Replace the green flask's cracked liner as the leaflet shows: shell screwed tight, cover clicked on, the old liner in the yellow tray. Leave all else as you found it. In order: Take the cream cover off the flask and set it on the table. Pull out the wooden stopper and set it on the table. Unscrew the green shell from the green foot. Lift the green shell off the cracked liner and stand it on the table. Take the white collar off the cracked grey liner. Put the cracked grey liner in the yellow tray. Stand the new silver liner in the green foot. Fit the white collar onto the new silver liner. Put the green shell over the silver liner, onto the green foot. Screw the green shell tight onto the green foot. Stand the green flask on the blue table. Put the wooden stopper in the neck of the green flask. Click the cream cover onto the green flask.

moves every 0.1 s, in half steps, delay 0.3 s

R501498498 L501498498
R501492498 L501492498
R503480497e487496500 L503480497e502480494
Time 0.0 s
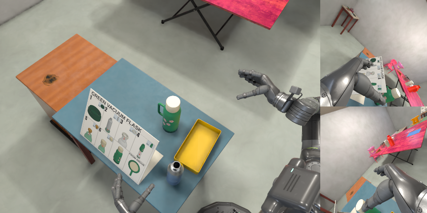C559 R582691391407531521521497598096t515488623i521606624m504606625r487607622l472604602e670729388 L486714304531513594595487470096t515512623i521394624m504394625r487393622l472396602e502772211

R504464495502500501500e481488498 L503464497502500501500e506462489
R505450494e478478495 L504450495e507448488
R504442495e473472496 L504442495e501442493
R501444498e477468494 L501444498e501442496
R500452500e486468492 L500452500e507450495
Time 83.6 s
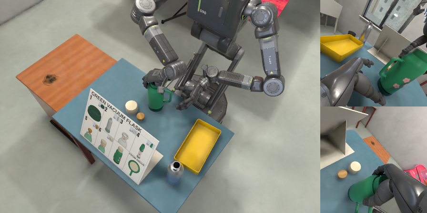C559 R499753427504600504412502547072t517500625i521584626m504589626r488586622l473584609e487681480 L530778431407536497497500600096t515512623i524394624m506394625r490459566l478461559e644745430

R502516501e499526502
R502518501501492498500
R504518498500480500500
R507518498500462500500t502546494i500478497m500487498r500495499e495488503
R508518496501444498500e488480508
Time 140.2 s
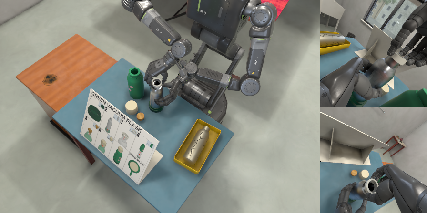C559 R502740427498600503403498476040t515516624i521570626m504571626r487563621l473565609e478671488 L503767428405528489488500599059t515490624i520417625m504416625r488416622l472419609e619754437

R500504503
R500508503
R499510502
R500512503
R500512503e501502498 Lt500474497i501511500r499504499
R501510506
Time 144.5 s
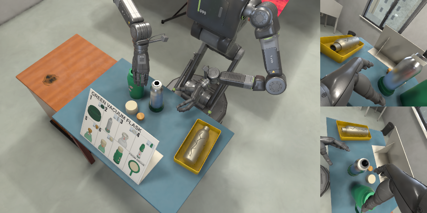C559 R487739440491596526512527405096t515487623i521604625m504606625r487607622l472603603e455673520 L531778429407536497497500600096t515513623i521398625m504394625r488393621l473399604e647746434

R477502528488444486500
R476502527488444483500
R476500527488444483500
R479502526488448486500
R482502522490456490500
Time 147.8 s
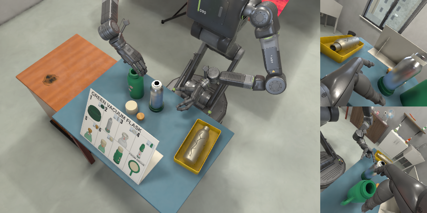C559 R476740451502600503586500449096t515487623i521604625m504606625r487607622l472603603e451689536 L531778429407536497497500600096t515513623i524398626m506394625r490460569l479461561e647746434

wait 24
R502506501t500501501m500499500r500499500
R502516501
R502532501e501508496
R500544500e501512498
R500550500
R500550503499500502500
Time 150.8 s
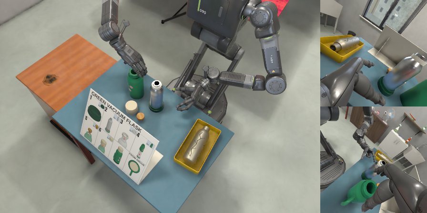C559 R476742451502600503586499449096t515488623i521604625m504606625r487606622l472603603e451690536 L531778429407536497497500600096t515513623i524398626m506394625r490460567l479461559e647746434

R502546501
R502540501
R502534501
R502526501
R500518500
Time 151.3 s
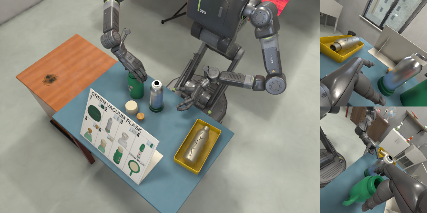C559 R476755451502600503586500449096t515489623i521604625m504606625r487606622l472603603e451694535 L531778429407536497497500600096t515513623i524398625m506394625r490460567l479461559e647746434

R500510500
hold
hold
hold
hold
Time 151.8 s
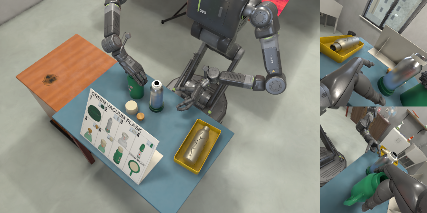C559 R476761452502600503586500449096t515489623i521604625m504606625r487606622l472603603e452698535 L531778429407536497497500600096t515513623i524398625m506394625r490460567l479461559e647746434

Rt500503501i500497501m500496500r500497500l500497502
R503500500t500508501i500491500m500491500r500491500l500492504
Rt500511501i500489500m500488500r500489500l500490505
R502498501t500512500i500490499m500488500r500489500l500490504
R500496500t500511500i500497500m500490500r500490500l500495502
Rt500498500m500501500r500496500l500497501
Rt500516501i500491501m500496500r500496500
Rt501535498i499482499m500491499l500499500
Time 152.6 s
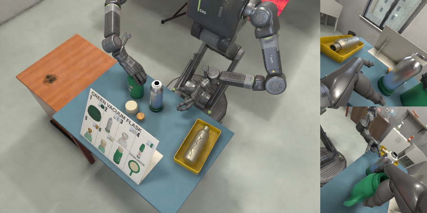C559 R476761452502600503586500449079t515499624i521592625m504594625r487594622l472592608e452698535 L531778429407536497497500600096t515513623i524398625m506394625r490460567l479461559e647746434

Rt502549492i499475498m500486499r500495500
Rt502546492r501494500
Rt501546492i499475498m500485499l500499500
R502496501
R502490501
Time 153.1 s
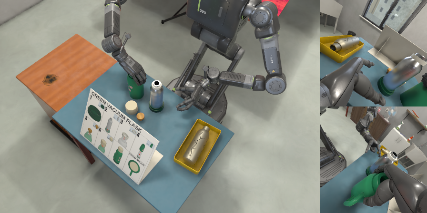C559 R476761451502600503586500449074t516503625i521589626m504593625r487590622l472589609e452698535 L531778429407536497497500600096t515513623i524398625m506394625r490460567l479461559e647746434

R502482501
R502466501e496476502
R503450500e496470499
R505432497 L502498501
R509420495500498500500
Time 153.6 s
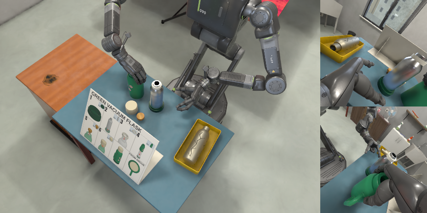C559 R476759451502600503586500449073t516503625i521589626m504593625r487590622l472588609e452697535 L531778429407536497497500600096t515513623i524398625m506394625r490460567l479461559e647746434

R512408492
R516400490502498501500
R520390485t499545492e502452481
R521390486500498500500e504448480
R521388486500498500500e506446477
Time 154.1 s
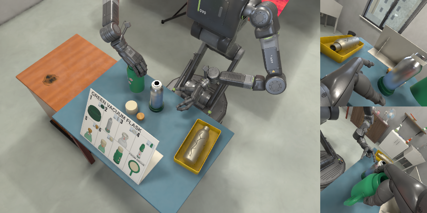C559 R478740450502600503587500450073t516503625i521589626m504593625r487590622l472588609e451690535 L531778430407536497497500600096t515513623i524397625m506394625r490460567l479461559e647746434

R521392486e509450473
R525398482500498500500
R530414478
R539434470500498500500
R547452464500498500500
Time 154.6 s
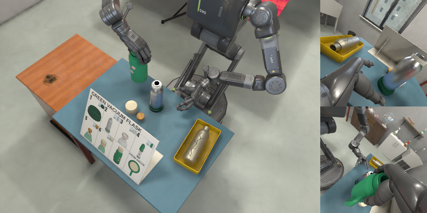C559 R483713446501600503587500451073t515503625i521589626m504593625r487590622l472588609e452677530 L531778429407536497497500600096t515513623i524397625m506394625r490460567l479461559e647746434

R557474458e522476451
R561488456
R557500458
R550506463
R536514475
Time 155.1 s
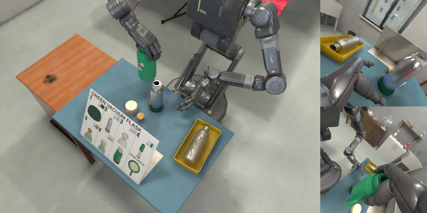C559 R495700438501600503588500453073t515503625i521589626m504593625r487590622l472588609e456670519 L531778430407536497497500600096t515513623i524397625m506394625r490460567l479461559e647746434

R523514485
R509512495
R503508500
R500504503
hold
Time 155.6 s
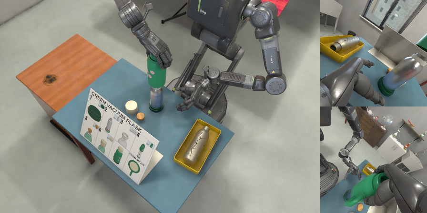C559 R504703430501600503588501453073t515503625i521589626m504593625r487590622l472588609e461669510 L531778429407536497497500600096t515513623i524397625m506394625r490460567l479461559e647746434

R500498503
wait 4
R500496503
hold
Rt502545492m502485499
hold
R500498503
hold
hold
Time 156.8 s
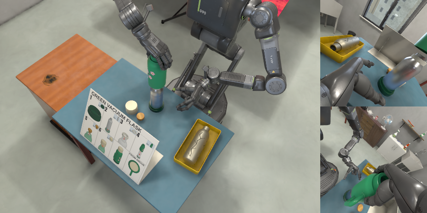C559 R504704430501600503588500453073t515503625i521589626m504593625r487590622l472588609e461670510 L531778429407536497497500600096t515513623i524397625m506394625r490460567l479461559e647746434

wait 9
R500502503
R500508503t503545492m500485499
R502518504
R502528504e496508505
R500538503
R500546503
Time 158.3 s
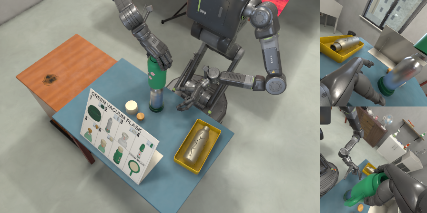C559 R504705431501600503588500453073t515503625i522589626m505593625r487590622l472588609e460671510 L531778429407536497497500600096t515513623i524396625m506394625r490460567l479461559e647746434

R500556503
R500562503498498499500
R499566502498490499500e497536500
R497568503499478502500e503536490
R497566503499456502500e515538469
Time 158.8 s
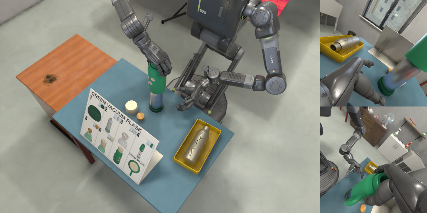C559 R504717431501600503588500453073t516503625i522589626m504593625r487590622l472588609e459676511 L531778429407536497497500600096t515513623i524396625m506394625r490460567l479461559e647746434

R495566503500436500500e527542450
R493564502500416500500e543540434
R492562501500408500500e556532421
R493556499499412502500
R494552501499424502500
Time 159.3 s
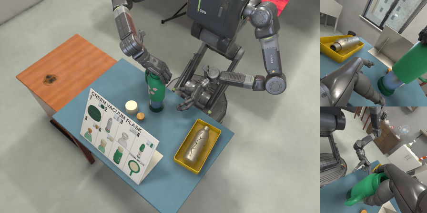C559 R503735431501600503599500486073t516503625i522589626m504593625r487590622l472588609e461686506 L531778429407536497497500600096t515513623i524396625m506394625r490460567l479461559e647746434

R497540500499450502500
R500530503500474500500
R499518504
R497508503
R499502502499500502500
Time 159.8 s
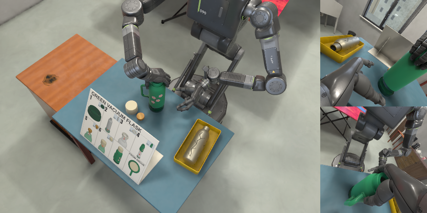C559 R502749431499600502589500546073t516503625i522589626m504593625r487590622l472588609e475693490 L531778429407535497497500600096t515513623i524396625m506394625r490460567l479461559e647746434

hold
hold
hold
hold
hold
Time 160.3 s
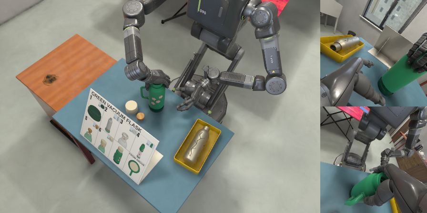C559 R502751431498600502588500548073t516503625i522589626m504593625r487590622l472588609e476694489 L531778429407536497497500600096t515513623i524396625m506394625r490460567l479461559e647746434

hold
R500498503501500498500
R499500504t501544492i498474498r502493500
R499502504
R497502503
R499502502
R502504501
R502504501
R500504503
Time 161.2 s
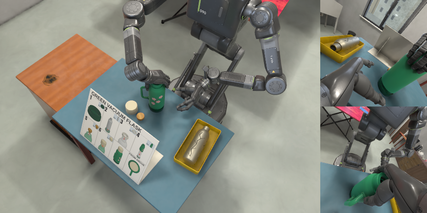C559 R501751431499600503588499548073t516503625i521589626m504593625r488590622l472588609e476695489 L531778429407536497497500600096t515513623i524396625m506394625r490460567l479461559e647746434

hold
hold
hold
hold
R500502503500518500500
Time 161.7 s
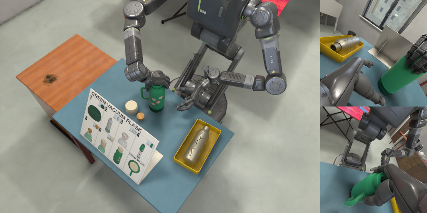C559 R502752431499600503588500548073t516503625i521589626m504593625r488590622l472588609e476695489 L531778429407535497497500600096t515513623i524396625m506394625r490460567l479461559e647746434

R502504504500534500500
R502504504501544498500e468502536
R502500504500542497500
R502504504498528499500
R503510503
R503516503500502500500
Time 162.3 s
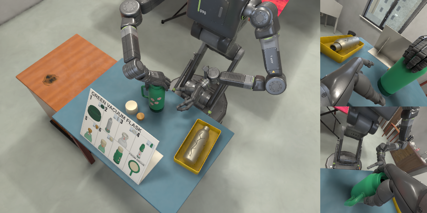C559 R502753431499600503596500527073t515503625i521589626m504593625r488590622l472588609e472696493 L531778429407536497497500600096t515513623i524396625m506394625r490460567l479461559e647746434

R500524503
R500526503501508498500
R500528503501518498500t503547492i499476498m500487499r500494500
R500528503503536500500
R503528503502554501500e469510545
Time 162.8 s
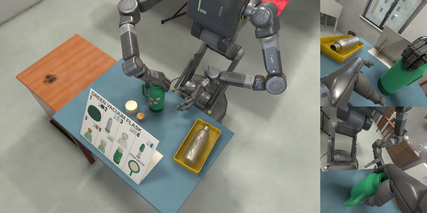C559 R502754431500600502598500518073t515502625i521588626m504592625r488590622l472588609e470697496 L532778430407535497497500600096t515513623i524396625m506394625r490460567l479461559e647746434

R504528501503576500500e460506563
R506528499501590498500e458500569
R506528499501594498500e463492565
R506528499503590500500e472472547
R504528498503582500500e483460527
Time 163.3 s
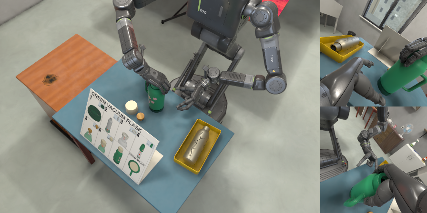C559 R504754431501600502596499473073t516502625i522588626m504592625r487590622l472588609e463697505 L532778430407535497497500600096t515513623i524396625m506394625r490460567l479461559e647746434

R503528497501572498500e490456515
R501528498501564498500e500454497
R501528498503560500500
R501528498503560500500
R500528497503562500500
